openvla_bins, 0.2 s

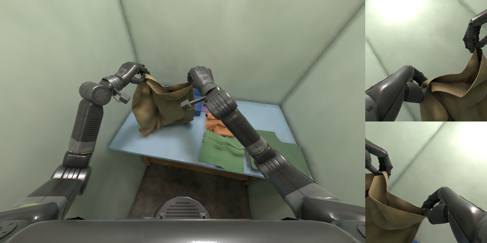R 36 -175 528, -23 -15 96, -19 -96 -20, 0, tips 11 50 120, 21 52 124, 4 58 127, -12 50 122, -28 51 109. L -167 -201 557, 38 -9 92, -33 92 22, 0, tips 17 -47 121, 20 -62 126, 4 -57 125, -13 -53 122, -28 -55 109. Base. Head 0 50. Camera 666, 0 -64 -77

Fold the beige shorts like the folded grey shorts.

128 128 128 128 128 128 0 128 128 128 128 128 128 128 128 128 128 128 128 128 128 128 128 128 128 128 128 128 0 128 128 128 128 129 128 128 128 128 128 129 128 128 128 128 128 128 128 128 128
